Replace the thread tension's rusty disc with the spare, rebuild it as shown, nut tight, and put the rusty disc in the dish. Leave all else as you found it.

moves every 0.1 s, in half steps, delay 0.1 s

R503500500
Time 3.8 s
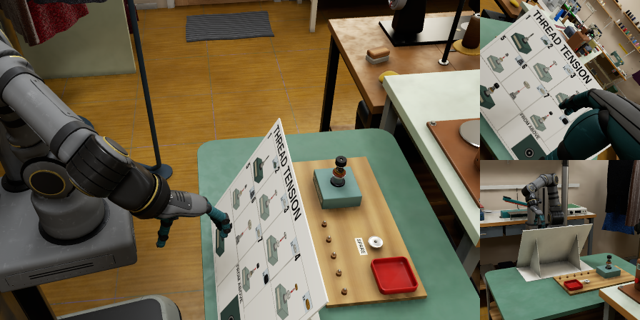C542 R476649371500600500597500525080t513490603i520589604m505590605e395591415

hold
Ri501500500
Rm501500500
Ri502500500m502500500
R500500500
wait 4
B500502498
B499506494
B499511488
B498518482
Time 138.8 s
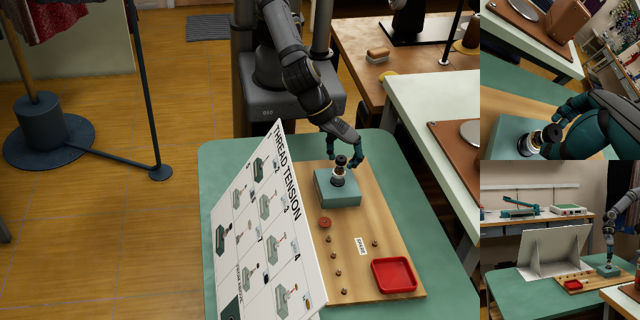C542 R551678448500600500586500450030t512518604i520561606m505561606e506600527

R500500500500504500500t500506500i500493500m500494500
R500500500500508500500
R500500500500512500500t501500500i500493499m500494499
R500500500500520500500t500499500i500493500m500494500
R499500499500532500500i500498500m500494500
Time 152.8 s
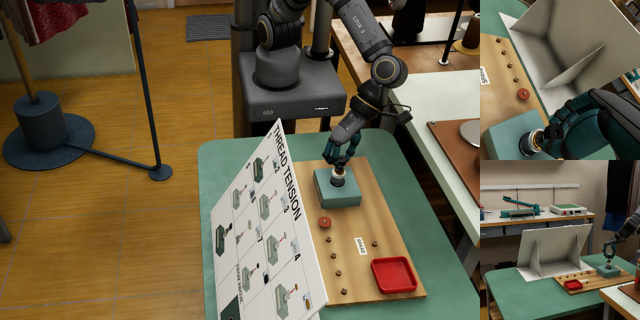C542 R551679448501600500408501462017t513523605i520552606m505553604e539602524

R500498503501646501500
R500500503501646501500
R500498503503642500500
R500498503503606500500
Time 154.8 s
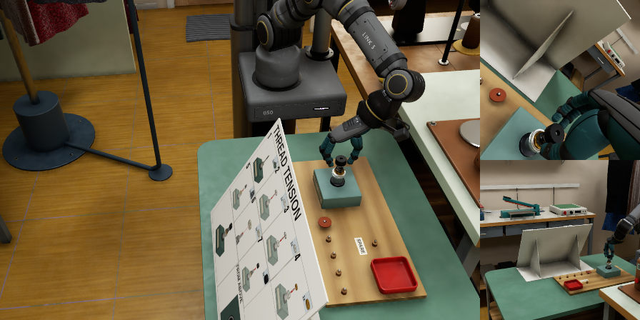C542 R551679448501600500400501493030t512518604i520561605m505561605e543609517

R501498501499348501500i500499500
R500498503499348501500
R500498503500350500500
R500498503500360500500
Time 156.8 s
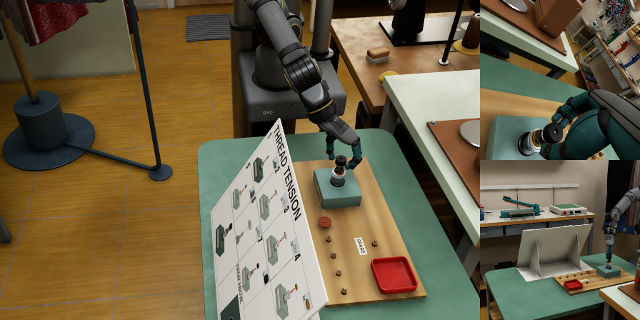C542 R551679448500600500580500439028t512519604i520560605m506559605e499602528

R501498499503510500500t500504500i500496500m500495500
R500498500503520500500t500499500i500496500m500495500
R500500500501532501500i500496500m500495500
R500502500501558501500i500495500m500501500
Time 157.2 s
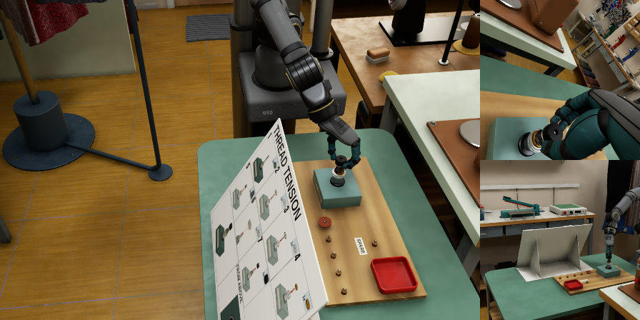C542 R551679448500600501575501434021t513521605i520555605m506554606e500601528

R497504500501582501500t500504500i500499500m500498499
R497502500500598503500t501511498i499497499m500495498
R497496500499602501500t501516496i499494498m499492497
R497492500497600500500t501515495i499492497m499491496
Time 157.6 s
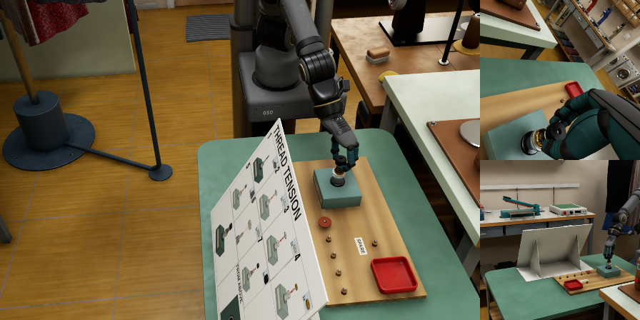C542 R551680448499600503542503409018t513523604i520554605m506554605e513595533

R497492500497602500500t501515495i499491497m499490496
R496492499496612502500t501514496
R496492499497622503500
R496492499496634504500
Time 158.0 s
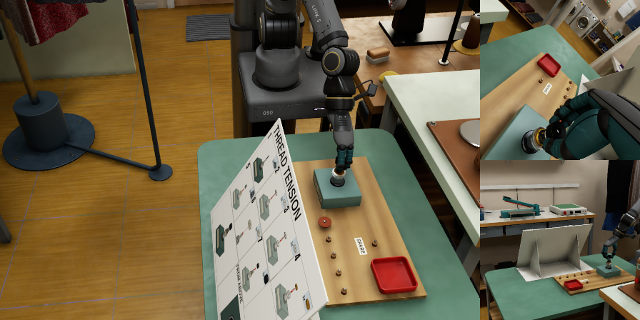C542 R551680448501600504488504401017t513524604i520554605m505554605e525593537

R496492499496642504500
R496494499497648506500
R497494500497650506500
R497494503500650506500
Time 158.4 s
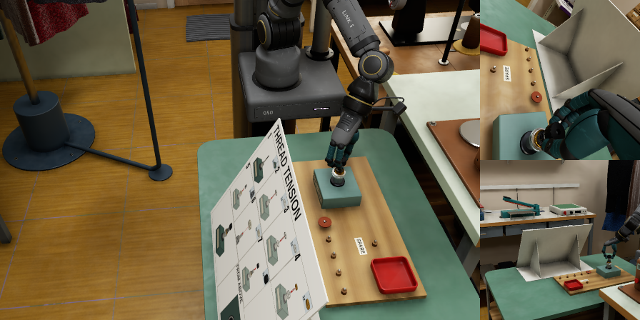C542 R551679448502600502423503436017t513523604i520553605m505553605e533597530

R497494503500650506500
R497494503502648504500t501516495i498493498m500492497
R500496503502646504500
R500496503501630501500
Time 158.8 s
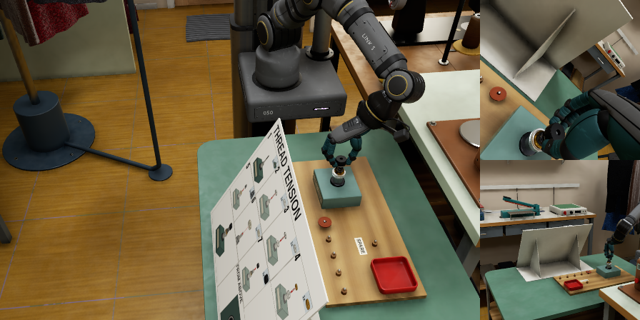C542 R551679448501600501401501512017t513523604i520553605m505553605e542609517

R500496503501614501500
R497496503501598501500
R500496503501572501500t501515496
R499494501500544500500t500511497i499495498m500494497e501534482
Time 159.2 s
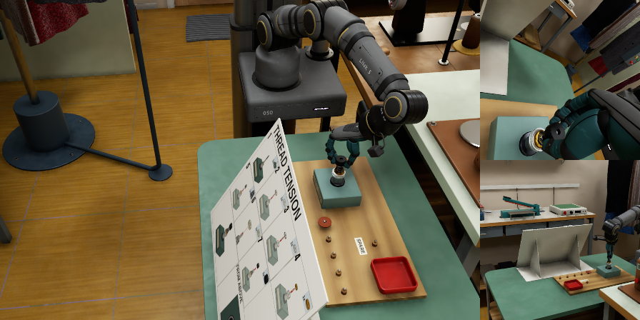C542 R551679448500600500427500568017t513523604i520553605m505553605e544623506

hold
hold
hold
hold
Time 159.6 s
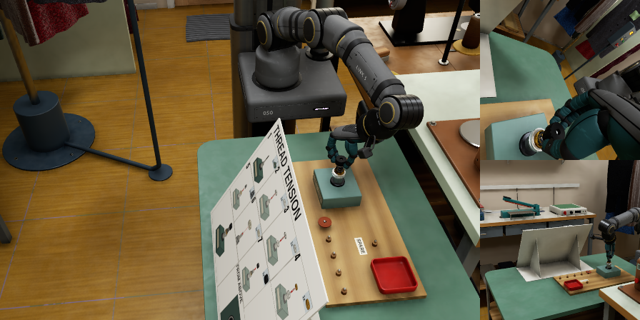C542 R551679448500600500437500577018t512523604i520553605m505554605e544627503

R500496500500498500500t500510498m500494498
R500498500500494500500t500504499i500498499m500497499
R500496500500486500500t500499500i500501500m500501500
R500494500500474500500
R500494500500438500500t500498500i500501500m500501500
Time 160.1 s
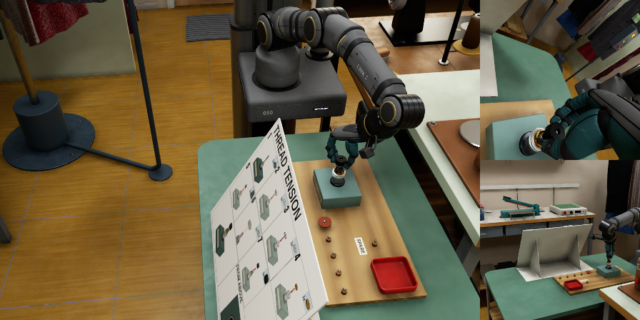C542 R551679448500600500433500575020t513522604i520555605m505555606e545627504

R500496500500402500500t500498500i500502500m500502500
R499498501500372500500t500496500i500504500m500504500
R499498501500358500500i500505500m500506499
R499498501500352500500t500498500i500503500m500504499
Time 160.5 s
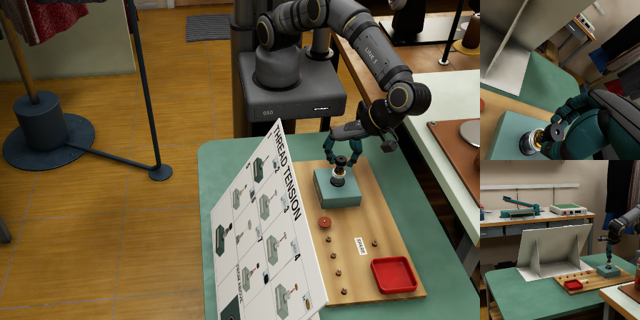C542 R551679448500600500406500533026t512519604i520558605m505558606e546618510

R499498501500350500500
R499498501500350500500
R500500503499350499500m500499500
R500500503499350499500
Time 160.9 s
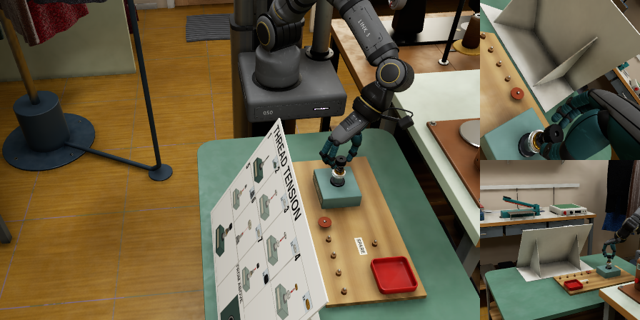C542 R551679448500600501411500455030t512518604i520560605m505561605e542603524

R500500503499354499500
R500498503499362499500
R500498503499372499500
R499498501499384499500e441488518
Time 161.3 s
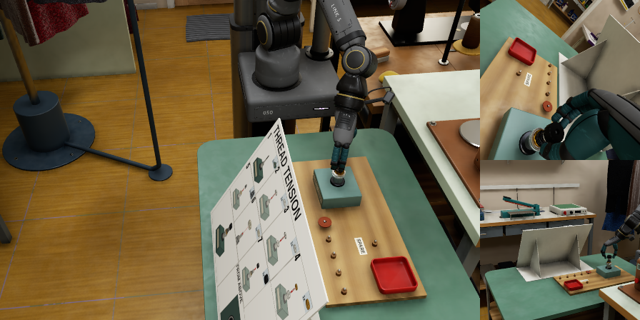C542 R551679448500600502468502405030t512518604i520560605m505560605e532594536

R497498497499394499500
R494496494497404497500
R496496493497404497500
R498496493498394496500e393526456
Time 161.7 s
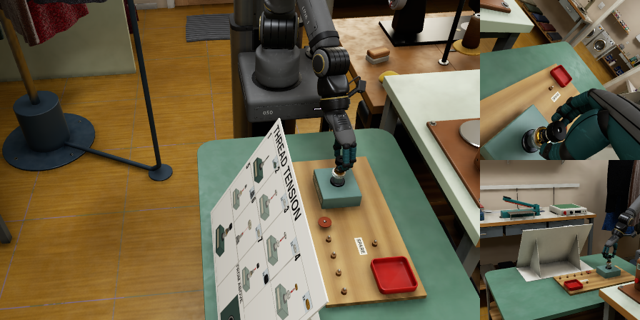C542 R551679449498600502525502403030t512518604i520560605m505560605e523593538

R498494493497386494500
R498488493497410492500
R498484493497444492500
hold
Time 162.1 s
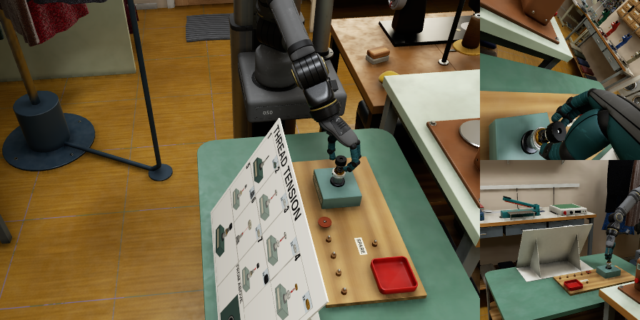C542 R551679448498600501571502430030t512518604i520560605m505560605e508597531

hold
R499498499
hold
hold
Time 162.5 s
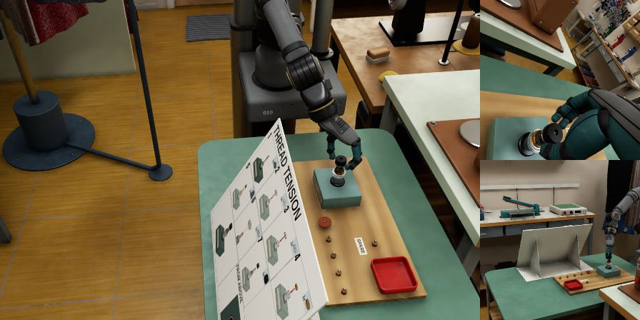C542 R551679448500600500576500435030t512518604i520560605m505560605e504599529

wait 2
R500500500500502500500t500505500i500495500m500496500
R500502500500504500500
R500502500500508500500t500505500i500495500m500495500
R500500500500512500500t500505500i500495500m500496500
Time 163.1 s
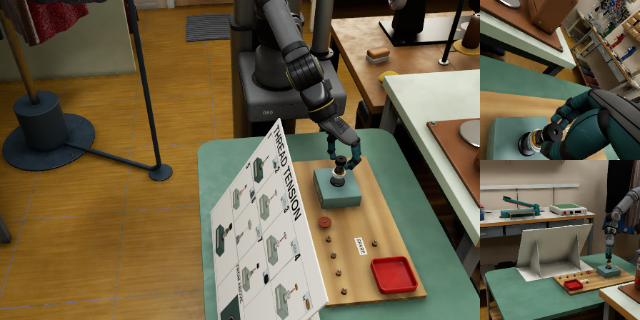C542 R551679448500600500575500434024t512521604i520557605m505558605e504599529

R500500500500520500500t500499500i500495500m500496500
R500500500500530500500i500499500m500495500
R499502499501552501500t501505499i500498499m500499499
R497504500501574501500t502513497i499496498m500497498
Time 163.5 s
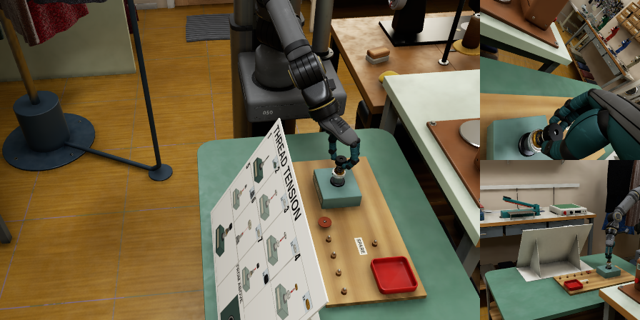C542 R551679448500600500569500428020t512521605i520554606m505554605e506598531

R497502500500588503500t502517495i499492497m500494497
R499498501499594501500t502516495i498491497m500493497
R500496500497594500500
R499496499497594500500
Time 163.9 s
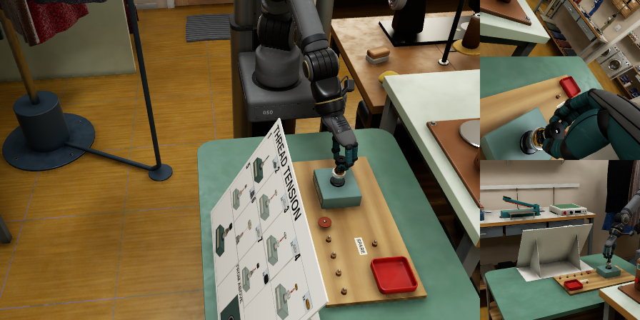C542 R551679448499600502533502406017t512524604i521554605m505554605e520593536

R499498499497608500500
R497496497496624502500t502514496m500492497
R496496499496638504500
R496496499496644504500
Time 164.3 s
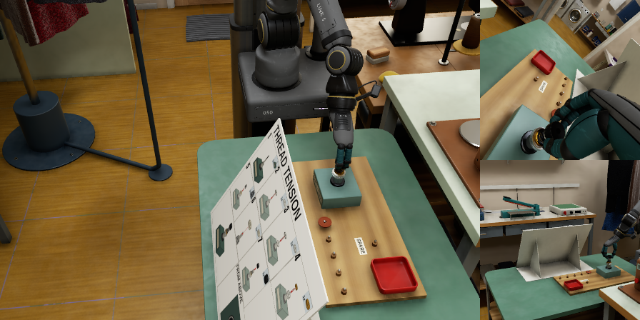C542 R551679448501600503479503402017t512524604i520554605m505554605e528593537

R496498499497646506500
R497498500499648504500
R497498500500648503500
R499498501500646503500
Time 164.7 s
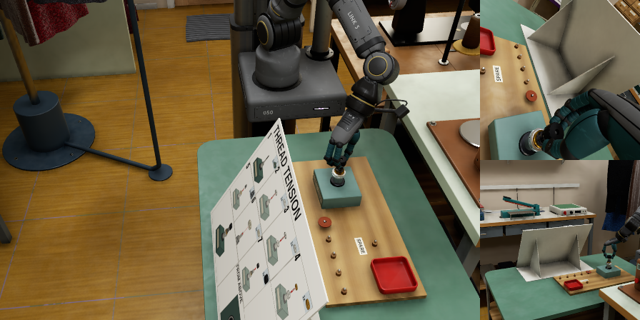C542 R551679448501600500416501445017t512523604i520553605m505553604e538599528

R499498501500646503500
R500498503501646501500
R500498503501646501500
R500498503503640500500
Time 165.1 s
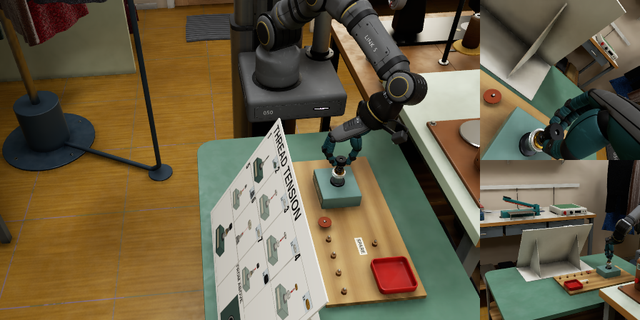C542 R551679448500600499402500522017t512523604i520553605m505553605e545612515

R500498503503604500500
R499498501503562500500
hold
R499498501
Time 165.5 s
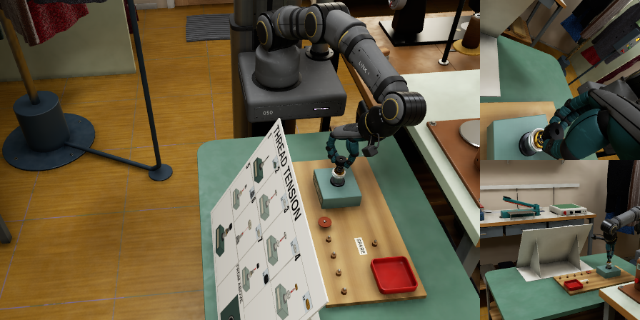C542 R551679448500600499431500572017t512523604i520553605m505553605e545626504

hold
hold
R499498501501498499500t502513496i499494498m500495498
R500500500500496497500t501505499i500498500m500498500
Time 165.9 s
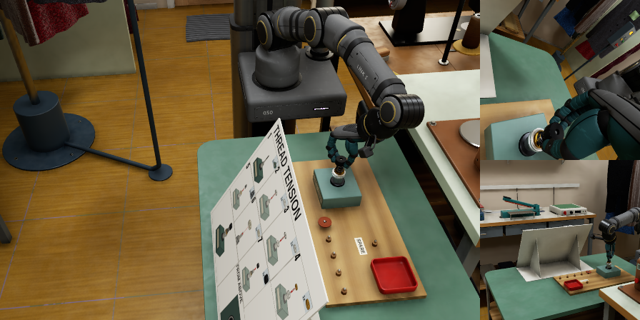C542 R551679448500600500436500577017t512523604i520553605m505553605e545627504

R500498500500488497500t500499500i500501500m500501500
R499498499499474499500t500499500i500501500m500501500e499480510
R499498499500440500500t500498500i500502500m500502500
R499498499500408500500t500498500i500502500m500502500
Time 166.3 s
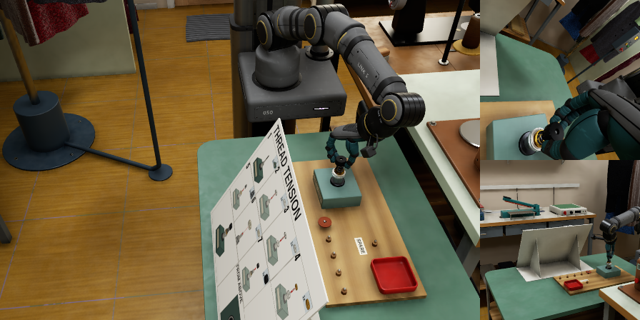C542 R551679448501600500430500572021t512521605i520555605m506555605e545626504

R500498500500382500500t500496500i500504500m500505500
R499496501500370500500t500497500i500504500m500505500
R499496501499364501500
R499498501497362500500i500502500m500501500
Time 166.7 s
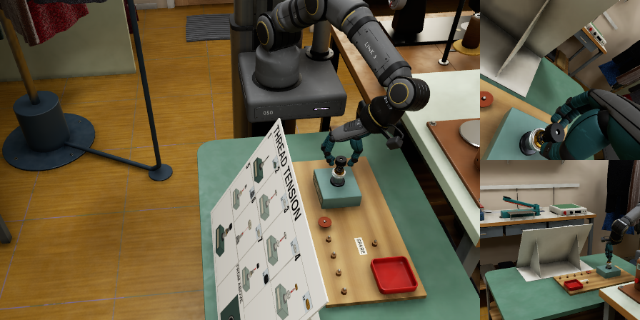C542 R551679448501600501402501519029t512518604i520559605m506560605e545614513

R499498501499362499500
R499498501500370500500
R500498503500404500500
hold
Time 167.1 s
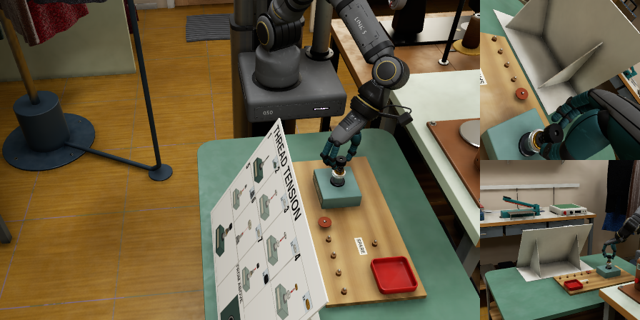C542 R551679448501600501414501449030t512518604i520560605m506561605e539601526

hold
hold
hold
hold
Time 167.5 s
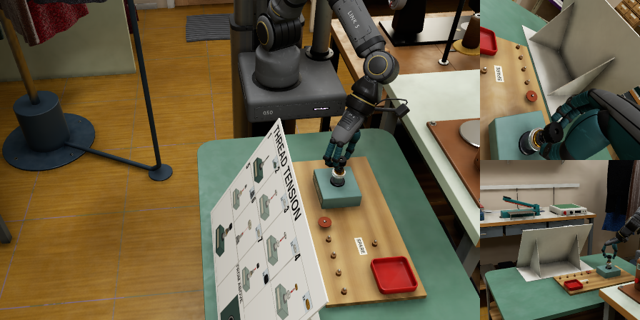C542 R551679448500600500423501436030t512518604i520560605m506561605e537598530

R499500499500500500500
hold
Rt500506500i500495500m500495500
R499498499499502501500
R499498499499506501500i500495500m500495500
R499498499499508501500i500495500m500495500
R499498499500516500500t500499500i500495500m500495500
